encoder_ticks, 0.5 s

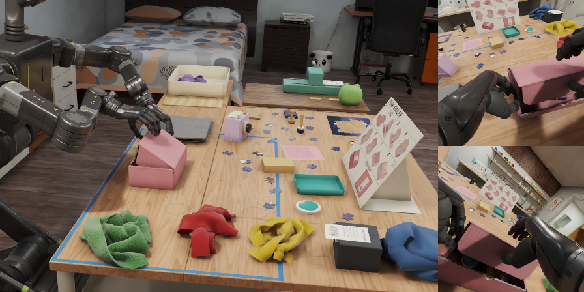R joints 76 20 -91 121 3 -103 93, 486 -7 889, 50 -2 -87, 86 -5 50, 46, tips 15 17 124, 21 78 125, 4 78 125, -13 79 122, -27 81 110. L joints 77 53 -88 117 43 -50 92, 490 114 826, 0 -48 -88, -100 -7 4, 20, tips 21 -31 123, 21 -64 124, 4 -68 125, -13 -69 122, -28 -71 109. Torso joints 228. Base. Camera 883 -1673 1523, -9 93 -37, 99 11 4
2909,2273,1017,3420,2081,872,3106,46,15,17,124,21,78,125,4,78,125,-13,79,122,-27,81,110,2923,2655,1043,3381,2533,1480,3094,20,21,-31,123,21,-64,124,4,-68,125,-13,-69,122,-28,-71,109,228,0,0,2048

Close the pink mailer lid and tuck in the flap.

2882,2271,1006,3400,2073,885,3111,45,17,18,125,21,78,125,4,78,125,-13,79,122,-27,81,110,2916,2650,1037,3375,2529,1480,3094,23,16,-28,123,21,-67,125,4,-68,125,-13,-69,122,-27,-71,109,228,0,0,2048
